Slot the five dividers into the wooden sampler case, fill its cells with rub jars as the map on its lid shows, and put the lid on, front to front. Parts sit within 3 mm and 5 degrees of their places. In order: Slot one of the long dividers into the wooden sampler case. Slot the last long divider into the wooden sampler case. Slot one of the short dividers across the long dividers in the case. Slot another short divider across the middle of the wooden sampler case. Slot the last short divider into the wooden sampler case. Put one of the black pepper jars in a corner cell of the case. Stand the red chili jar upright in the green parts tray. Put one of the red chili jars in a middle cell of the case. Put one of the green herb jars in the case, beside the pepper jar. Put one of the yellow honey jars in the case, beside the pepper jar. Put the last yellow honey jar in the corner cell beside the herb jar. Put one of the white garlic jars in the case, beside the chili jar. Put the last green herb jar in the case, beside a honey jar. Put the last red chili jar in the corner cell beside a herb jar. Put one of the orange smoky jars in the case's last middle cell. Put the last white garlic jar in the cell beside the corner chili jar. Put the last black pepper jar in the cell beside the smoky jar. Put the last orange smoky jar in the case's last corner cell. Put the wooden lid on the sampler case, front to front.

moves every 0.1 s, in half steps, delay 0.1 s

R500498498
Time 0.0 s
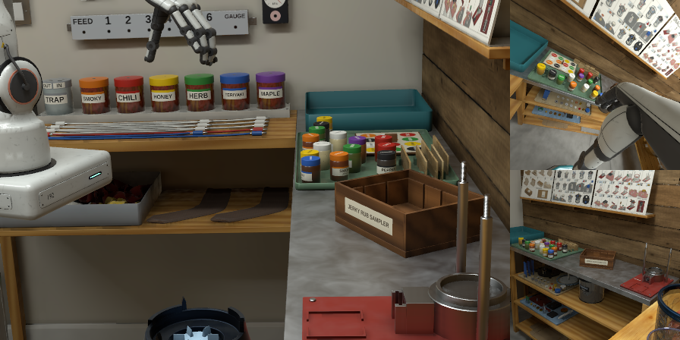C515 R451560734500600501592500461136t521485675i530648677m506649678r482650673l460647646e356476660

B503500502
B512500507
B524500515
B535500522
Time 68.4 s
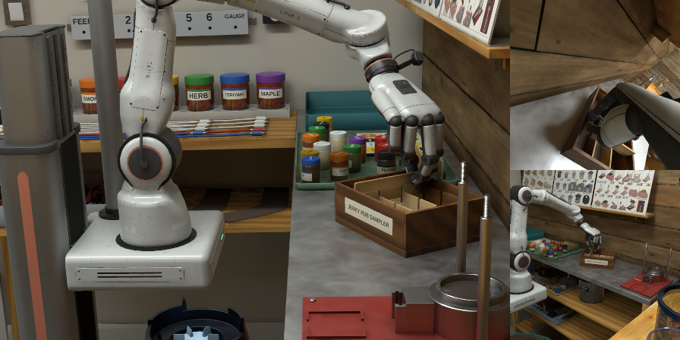C515 R570606621502600496544496410000t521556676i533575678m509575677r486561580l469559572e451513657

Rt501525490i498490495m498490495r500501499l500501499
Rt500518493i499494497m499493497
Rt499512496i499497498m499496498
R500502500t499508497i500498499m500498499
R494502497t499506498i500499500m500498499
R485500492t499504499i500499500m500498499l501499501
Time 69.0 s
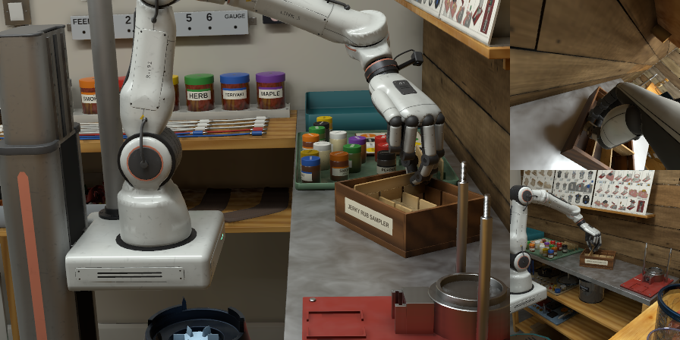C515 R570606621502600496544496410000t521555676i533575677m509576678r486561579l468560572e450513657

R473500487t500502499i500499500m500499499r500499502l501499502
R464500483t500502500i500499500r500498504l501498504
R462500483t500502500r500498505l501498504
R464500483t500502500m500499500r500499504l501498504
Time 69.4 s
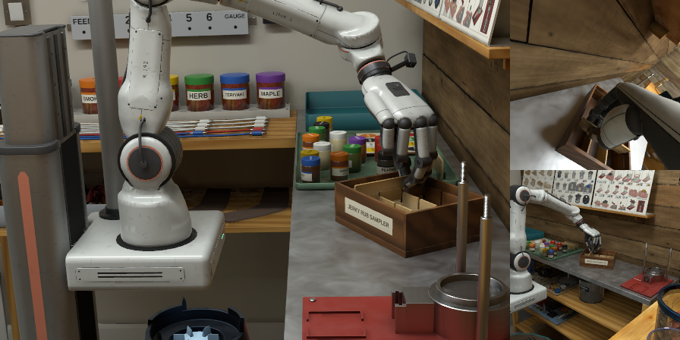C515 R566606619502600496545496411001t520554676i534577678m509576678r486560581l469559573e446513657

R466500484t500501499r500499504l501499503
R468500486r500499503l501499503
R477500489r500499503l501500503
R487498492t501501500
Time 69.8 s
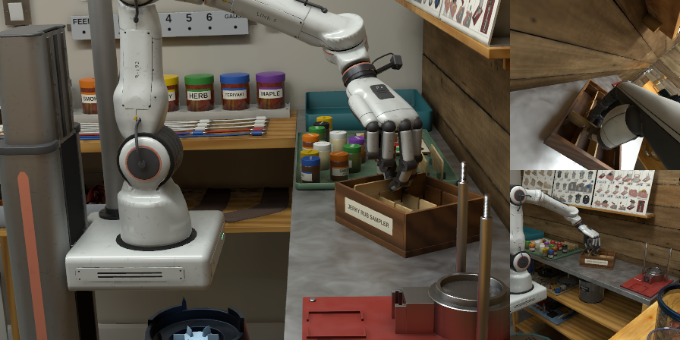C515 R558607615502600496545496411002t520554676i534577678m509577678r486558587l470556579e439512657

R492500497r500500502l500500502
hold
hold
Rr500500501
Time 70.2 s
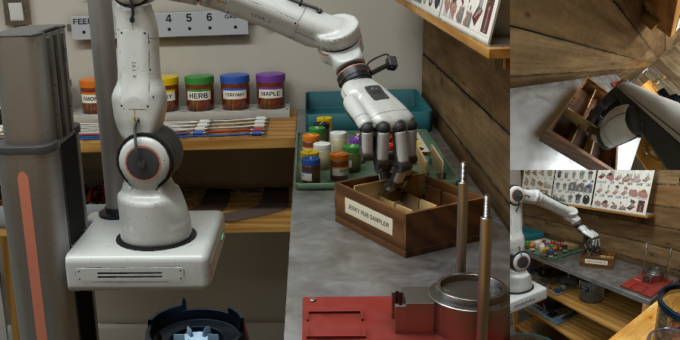C515 R557607615502600496544496411002t521553676i534577678m509576678r486558589l469556581e438512657

hold
hold
Rl501500501
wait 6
Rt500509497i499496498m500496498
Rt501520493i497491496m499491495r499500498l500500498
R500500500502500500500t503531488i496486494m499486493r499500496l500500497
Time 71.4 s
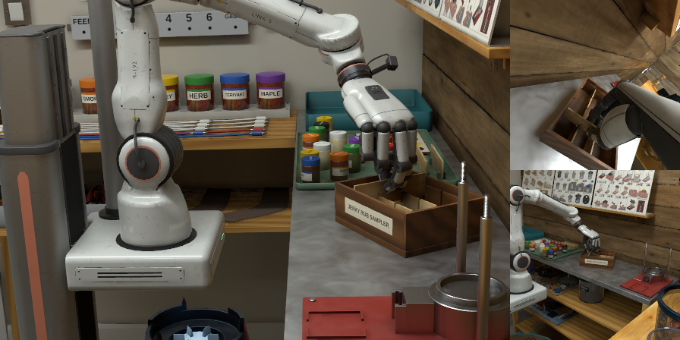C515 R557607615502600496544496411001t521554676i534576678m509576678r486558590l470556582e438512657

R502502500504500502500t504532486i496485493m498485492l501501497
R502512500t504531487r500501496l501501497
R500522500i497484493r500501496l501501497
R498526500m500484492r500501496l500501497
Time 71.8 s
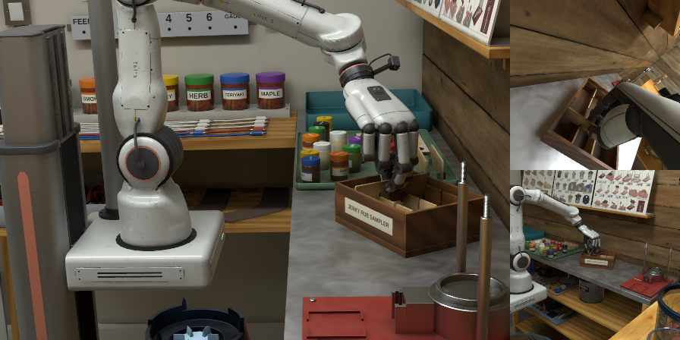C515 R557609615500600498544498410000t520557675i532576677m508576677r486558585l470557578e440512657

R498524500r500501496l500501497
R498520500
R498516500m497485492r500501497l500501497
hold
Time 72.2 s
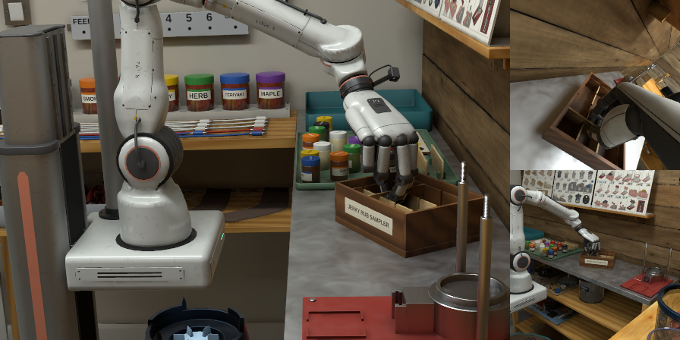C515 R557613615501600498544498410000t521556676i533575677m511575678r486559581l469558574e442512657

R500502500r499502498
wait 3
R500498500t502516494i498492497m500492496
Rt500501500i500499500m500499500
R500496500t500499500i500501500m500501500
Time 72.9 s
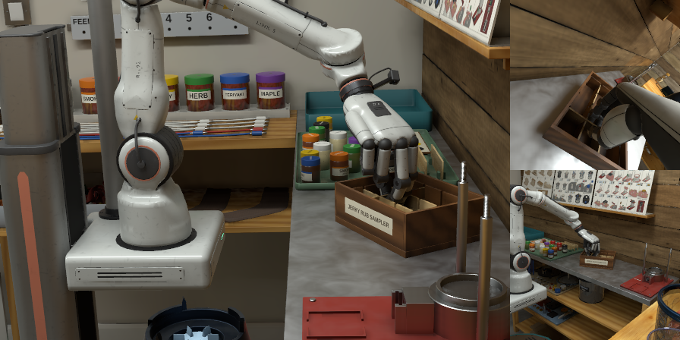C515 R557614615501600498544498410000t520556676i533576677m508576678r485561579l469559572e442512657

R498494500t500499500i500502500m500502500
R498486500t500499499i500502499m500502499
R498474500t500498500i500503500m500503500
R500452500t501493500i500506500m500507500r500498505l501498504
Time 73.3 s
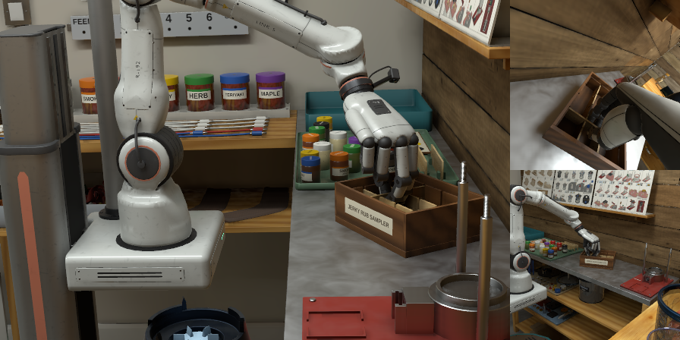C515 R557613615501600498544498410003t520554676i533578677m508578678r485561579l469559572e441512657

R501436508500498498500i500506501
R509442537499490496500t501496500m501505500r500497510l501497508
R520462569497478496500i500502500l500499505
R527480588495472493500t500500501i500501500r500500505l500500505
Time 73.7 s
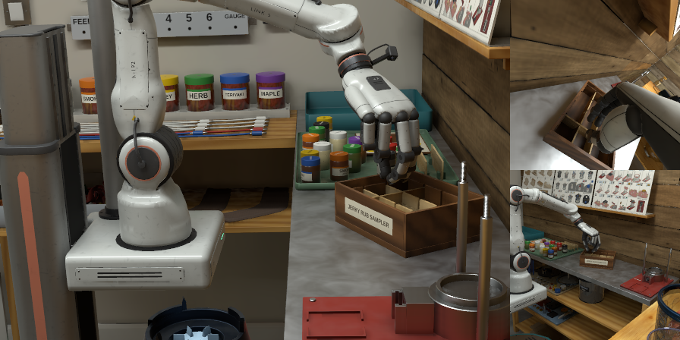C515 R559600620503600497549496413016t521548676i533584678m508585678r486558587l469556579e435512658

R528494596495468491500r500500503l501500502
R528500598495468491500r500500503l501500502
R530502601495466491500l501500502
R530502600495466489500r500500502l501500502
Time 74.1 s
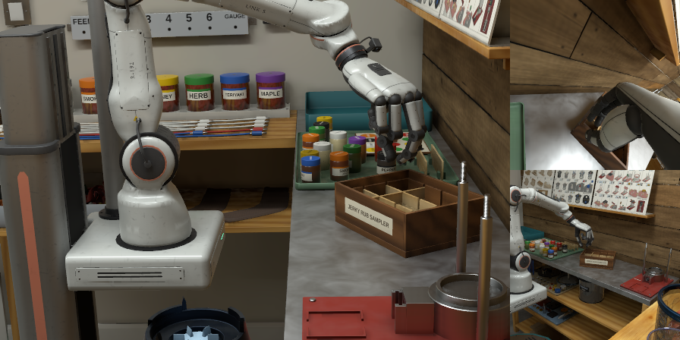C515 R565599641510599493568488427017t521547677i533585678m509585678r486558592l469556582e433512657

R528502600497468490500
R530500600497468490500l501499501
R530500599497466492500l500499501
R530502600497466492500
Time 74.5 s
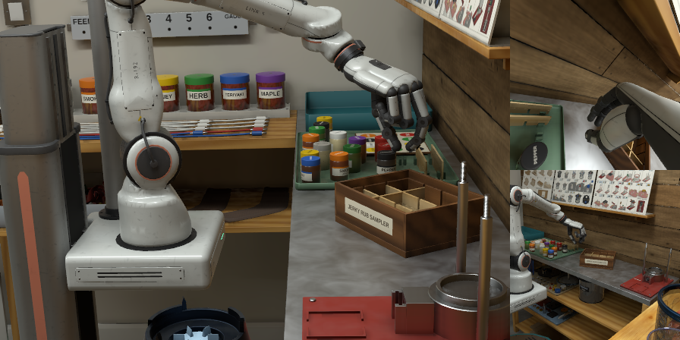C515 R572599663519598491582479446017t521547677i533585678m509585678r486558593l470556584e435512656

R530502600497466490500
R530502599497466490500
R528500596497466490500
R528500594497468492500
